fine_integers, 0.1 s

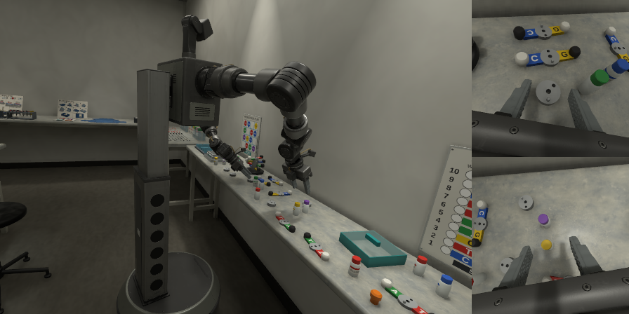R 360 -499 135, 50 2 -86, 2 -100 0, 58. L 439 -55 40, 61 -47 -64, -61 -79 0, 58. Base. Camera -413 -1085 467, 57 79 -24, 82 -56 9
36003,-49946,13471,-30227,-355,-8155,5802,43920,-5496,4018,24792,-8533,11651,5757,0,0,0

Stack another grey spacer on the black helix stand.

36010,-49939,13467,-30227,-355,-8154,5802,44563,-6002,2605,24749,-8592,11621,5757,3,0,0
